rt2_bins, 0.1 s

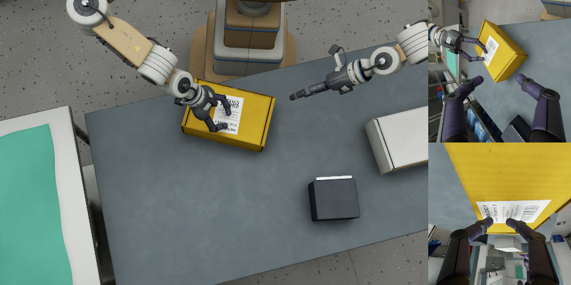R 445 -71 100, 11 55 -83, -98 19 0, 22, tips 0 -19 146, 0 19 147. L 394 127 187, 15 -72 -68, -41 58 -70, 60, tips 0 38 146, 0 -38 147. Base. Camera 807 -81 1280, -24 -2 -97, -6 100 0

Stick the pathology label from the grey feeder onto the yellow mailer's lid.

0 127 126 133 128 128 128 183 128 118 128 128 137 128 128 128 128 128 128 128 134 128 128 128 128 128 128 128 128 128
